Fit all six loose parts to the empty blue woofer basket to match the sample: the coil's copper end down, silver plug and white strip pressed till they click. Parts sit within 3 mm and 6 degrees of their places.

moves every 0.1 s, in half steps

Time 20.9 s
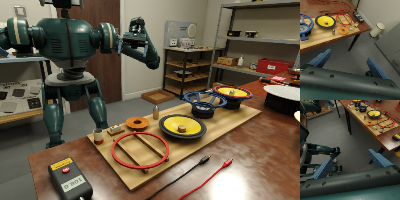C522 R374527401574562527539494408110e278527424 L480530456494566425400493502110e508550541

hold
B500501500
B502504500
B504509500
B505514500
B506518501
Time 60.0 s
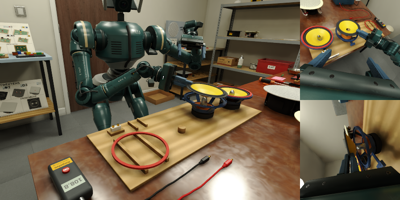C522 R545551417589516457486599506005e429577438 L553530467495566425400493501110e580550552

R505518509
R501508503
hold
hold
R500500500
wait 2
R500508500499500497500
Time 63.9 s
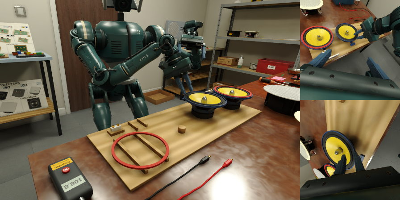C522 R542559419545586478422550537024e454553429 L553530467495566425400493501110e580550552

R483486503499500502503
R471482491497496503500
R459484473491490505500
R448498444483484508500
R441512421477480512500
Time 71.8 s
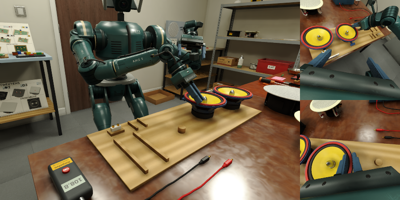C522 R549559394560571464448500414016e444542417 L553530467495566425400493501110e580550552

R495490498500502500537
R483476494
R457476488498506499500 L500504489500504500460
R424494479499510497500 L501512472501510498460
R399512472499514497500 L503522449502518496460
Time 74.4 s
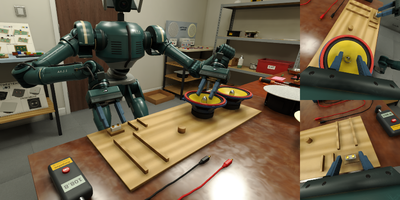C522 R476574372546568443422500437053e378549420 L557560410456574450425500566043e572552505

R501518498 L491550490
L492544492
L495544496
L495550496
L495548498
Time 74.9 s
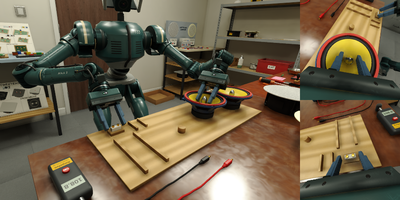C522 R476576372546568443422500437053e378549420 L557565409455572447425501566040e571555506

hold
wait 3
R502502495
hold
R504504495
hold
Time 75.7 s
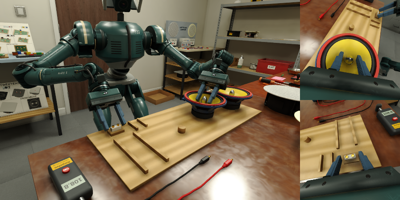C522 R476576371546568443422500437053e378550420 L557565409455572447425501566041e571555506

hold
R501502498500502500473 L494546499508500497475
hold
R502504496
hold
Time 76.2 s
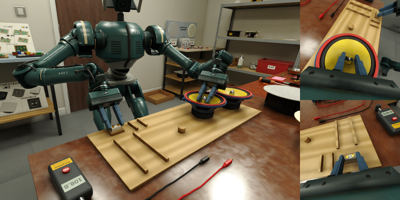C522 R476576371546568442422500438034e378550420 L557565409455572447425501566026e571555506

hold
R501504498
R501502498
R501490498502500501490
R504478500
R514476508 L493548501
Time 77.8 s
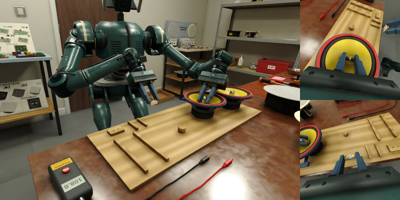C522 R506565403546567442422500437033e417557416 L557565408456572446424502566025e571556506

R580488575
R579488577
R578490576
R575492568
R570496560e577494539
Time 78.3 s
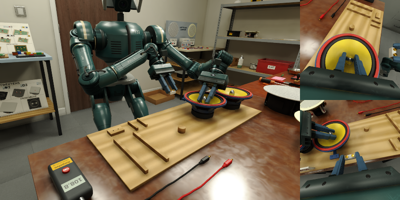C522 R528560425546568442422500438033e444554423 L557565408456572446424502566025e571556506

R563506546e560498538
R554516531
R540518513
R523516502501498498500
R511512496
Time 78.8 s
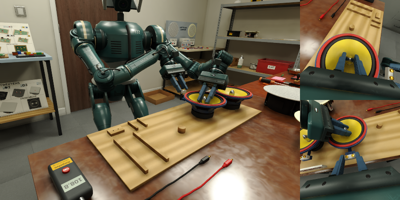C522 R540562433546568443422500437033e454554430 L557565408456572446424502566025e571555506

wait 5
L495552502
hold
hold
hold
hold
R503504497
hold
hold
hold
R509508489
R515512481
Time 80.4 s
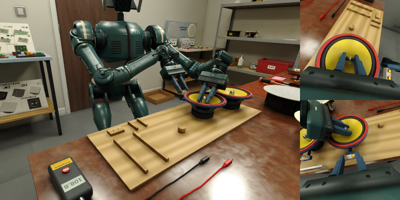C522 R541563433547567443422500437033e454554430 L557565408455572446425502566025e571555506

R514512478
R513510482
R508510486
R505510494
R503512497
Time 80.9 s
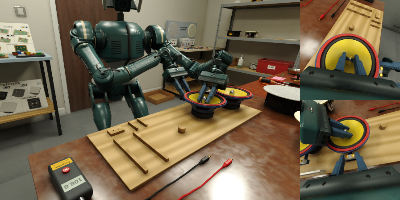C522 R543565429547567443422500437033e454554429 L557565408455572446425502566025e571555506

R502512496
R502510496
hold
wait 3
R503512497 L495564502
R503518497 L495574502
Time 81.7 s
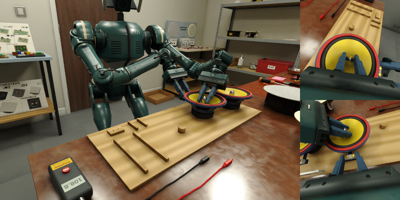C522 R543566429547567443422500437033e453554430 L557565408455571446425502566025e571556506

R503524497 L495576502
R503528497503500503500
R503530497
hold
hold
R503520497
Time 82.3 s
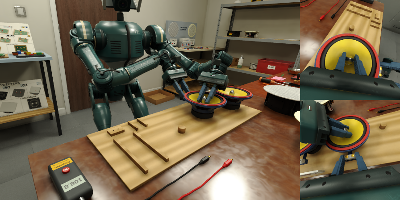C522 R543567429547566441422500437033e453555430 L557565408455570445425503566025e571556507

R503514497
R503508497
R504506495500500500500 L504508495502500501500
hold
hold
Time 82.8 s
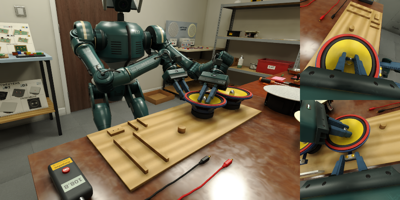C522 R543567429547567442422500437033e454554429 L557565408454570445425502566025e571556507

hold
hold
R504510495502500501500 L502508496501500498510
R503510497504500502500 L501508498501500498508
L503506499503500497500
L504502502508500497500
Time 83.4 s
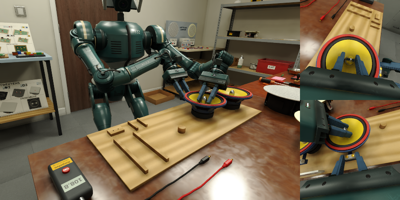C522 R543567429546567442422500437033e454554430 L557564408455571446425502566032e571555506

L505498502509500495500
L505500502508500497500
hold
L500500500
L500500500
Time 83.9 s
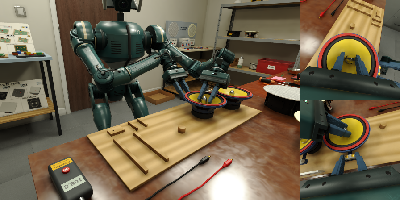C522 R543567429546567442422500437033e454554430 L558564409456574450425500566033e572553505

L500500500500500500482
hold
hold
R503512497
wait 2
L503502497500500500490
hold
L503506497
L503514497
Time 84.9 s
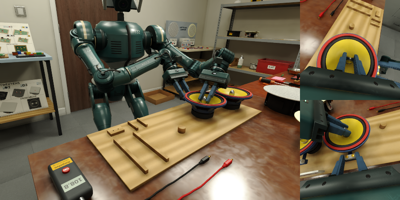C522 R543567429546567442422500437033e454554430 L557564409456574450425500566022e572553505

R503514497 L503520497
R503520497 L503528497
R503526497 L503530497
R503532497
R503534497
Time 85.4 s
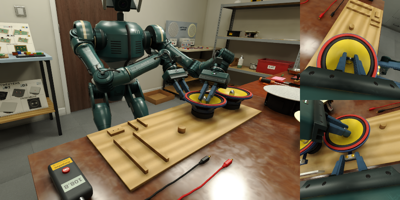C522 R543567429547566442422500437033e454554430 L557564409455573449425501566022e572553505

hold
R504534495
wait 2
R504528495
R504520495
R504514495
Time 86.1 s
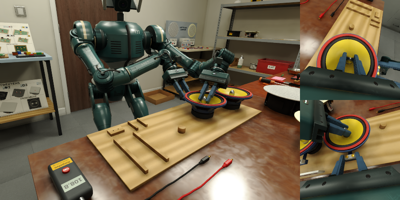C522 R543567429547567442422500437033e454554430 L557564409455573449425500566022e572553505

R503508497
hold
hold
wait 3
R503510497504498502515 L503524497503500497518
R503512497 L503516497
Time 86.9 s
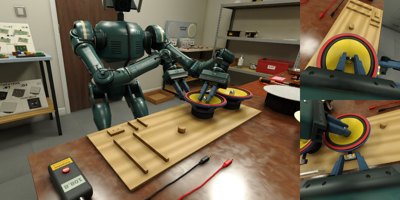C522 R544567429546568443422500437042e454554430 L558564409455573449425500566027e572553505

L503508497
R499500502 L500500500
R488490512
R475480522 L501498498
R461466518 L500478500
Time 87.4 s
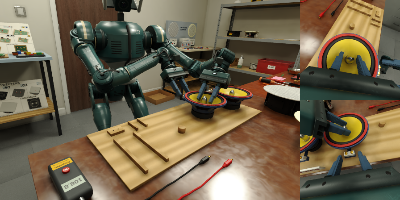C522 R540565432547568444423501437048e453554429 L558563409456574450425500566040e572553505

R452454505 L503456503
R445444491 L518438519
R444444484 L534430537
R455454482 L547436552
R469468486 L548448554500500500500
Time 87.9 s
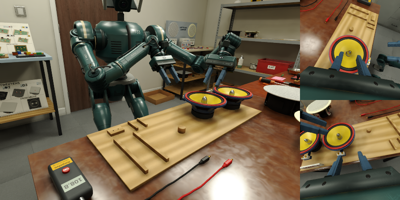C522 R527552429547568444423501437048e447551423 L565547417456574450425500566040e577546507

R485484493 L540464544e515488524
R495496498500502500500 L526476529
L513490515
L505496504
hold
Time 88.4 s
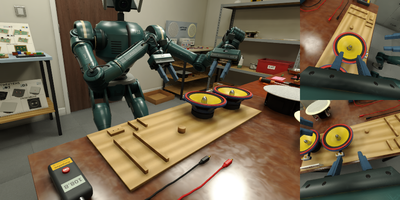C522 R526551429546568443422501437048e447550422 L570542423456574450425501566040e579544511

hold
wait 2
R499498502
R498498504
hold
hold
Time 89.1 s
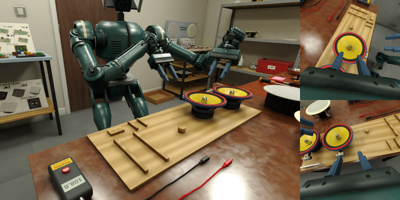C522 R526550429546568443422500437048e447550422 L570543423456574450425500566040e579544511

R500500500
hold
hold
hold
hold
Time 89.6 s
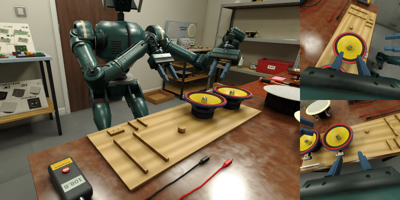C522 R526550429546568443422500437048e447550422 L570543423456574450425500566040e579544511

hold
hold
hold
hold
hold
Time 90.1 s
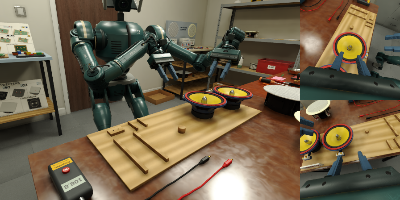C522 R526550429546568443422500437048e447550422 L570543423456574450425500566040e579544511

done
